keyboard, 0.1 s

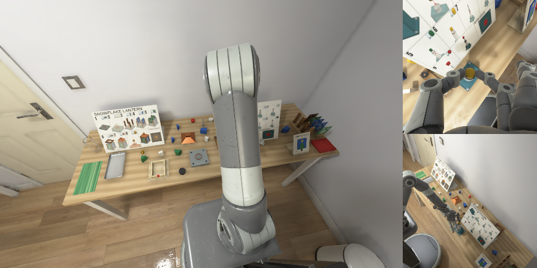R 271 725 565, 39 82 41, 73 0 -68, 19, tips 0 -22 176, 30 105 171, 0 21 178, -30 106 171. Camera 1697, 0 77 64, 100 0 0

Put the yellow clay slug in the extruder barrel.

> f2 i2 l2 x15
